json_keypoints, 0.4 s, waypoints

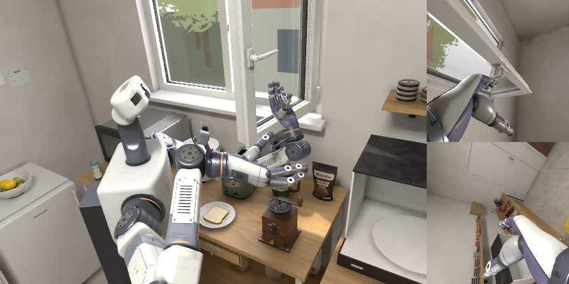R 460 -231 1644, 87 47 16, 49 -78 -39, 96, tips 15 -12 123, 21 106 124, 4 106 125, -13 107 122, -28 104 102. L 540 205 1628, 2 -3 100, 34 -94 -4, 96, tips 15 13 123, 21 -106 124, 4 -107 125, -12 -107 122, -28 -104 102. Base. Camera 312 -879 2041, -2 88 -48, 99 -3 -10
{"right": {"points": [355.3, -287.2, 1625.2, 431.1, -185.8, 1666.7, 488.0, -275.9, 1621.0], "thumb": [14.9, -12.0, 123.1], "index": [21.1, 105.6, 124.2], "middle": [3.9, 106.3, 125.3], "ring": [-12.5, 106.7, 121.6], "little": [-28.1, 104.4, 102.2]}, "left": {"points": [537.7, 209.0, 1508.5, 560.0, 150.5, 1626.2, 520.6, 259.6, 1630.6], "thumb": [15.2, 12.5, 122.9], "index": [21.4, -106.1, 124.0], "middle": [3.8, -106.5, 125.4], "ring": [-12.5, -107.1, 121.6], "little": [-27.7, -104.5, 102.0]}, "base": [0.0, 0.0, 0.000]}

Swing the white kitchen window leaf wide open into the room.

{"right": {"points": [355.2, -287.1, 1625.0, 431.0, -185.7, 1666.5, 487.9, -275.8, 1620.8]}, "left": {"points": [534.1, 191.7, 1506.6, 555.9, 132.3, 1623.9, 517.1, 241.5, 1629.1], "thumb": [15.5, 12.0, 123.5], "index": [21.4, -106.2, 124.5], "middle": [3.9, -106.7, 125.4], "ring": [-12.3, -106.9, 121.8], "little": [-27.7, -103.8, 102.2]}}
